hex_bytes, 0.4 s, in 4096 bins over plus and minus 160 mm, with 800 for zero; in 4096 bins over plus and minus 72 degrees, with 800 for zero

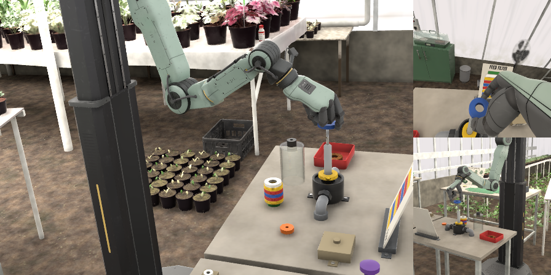R 287 566 1433, 28 92 28, 71 0 -70, 31, tips 19 21 149, 19 89 150, 8 54 76, -14 52 68. Base. Camera 815, -3 37 93, 100 9 0

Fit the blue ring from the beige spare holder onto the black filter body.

8467BD83C80A8007E7DB18027E07FF809810801800800800800800800800800800
